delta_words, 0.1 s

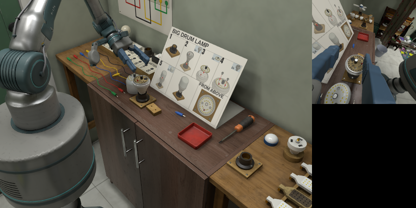R -117 689 1132, 56 51 -66, -77 1 -64, 63. Base. Camera 863, -2 62 79, 100 4 0

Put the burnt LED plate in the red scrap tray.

R right 8 down 5 near 24 tipaway 5 cw 4 tipleft 5 open 1 B500500500
